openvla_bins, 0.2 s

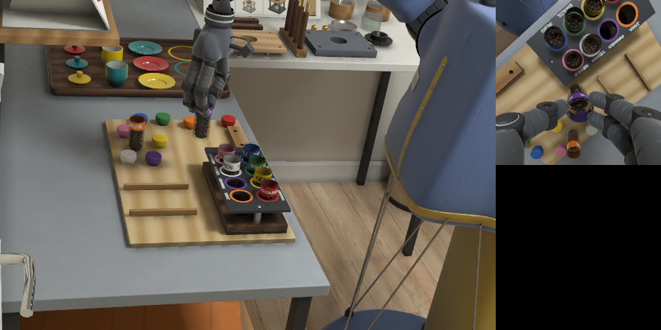R -91 -133 1773, -17 88 44, -47 32 -83, 25, tips 0 -25 176, 15 23 178, -15 23 178. Base. Camera 960, 13 -86 -49

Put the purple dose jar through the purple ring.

150 132 97 128 128 128 17 128 128 128 128 128 128 128 128 128 128 128 128
